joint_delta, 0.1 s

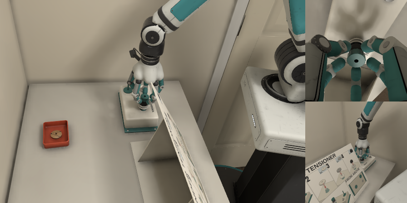R joints 1 21 121 0 38 -166, 501 -3 896, 0 0 -100, -97 25 0, 37, tips 0 -27 146, 25 -8 147, 15 21 146, -16 21 146, -26 -8 146. Torso joints 660. Base. Camera 485 765 1550, -1 -75 -66, -99 -9 12

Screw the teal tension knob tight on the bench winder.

R500500500499501506492t500504500i495501500m497496500r503497500l504501500
